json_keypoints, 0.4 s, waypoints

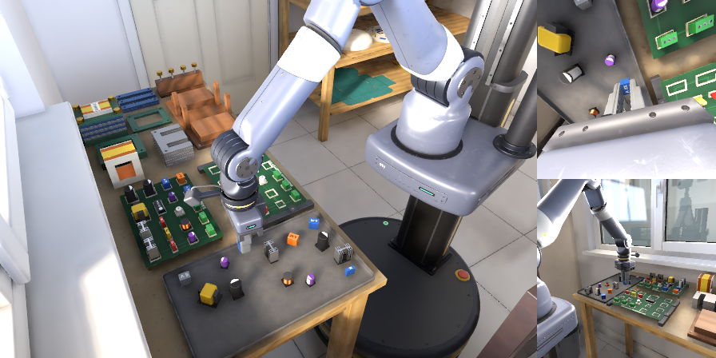R 552 -86 40, 1 0 -100, -32 -95 0, 15. Base. Camera 832 337 655, -48 -58 -66, -76 65 -2
{"arm": {"points": [550.6, -85.8, 160.5, 557.1, -69.9, 40.4, 546.1, -102.7, 40.5]}, "base": [0.0, 0.0, 0.000]}

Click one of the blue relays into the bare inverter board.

{"arm": {"points": [485.6, -167.0, 188.4, 493.8, -161.0, 68.4, 479.2, -174.7, 68.4]}, "base": [0.1, 0.7, 0.000]}
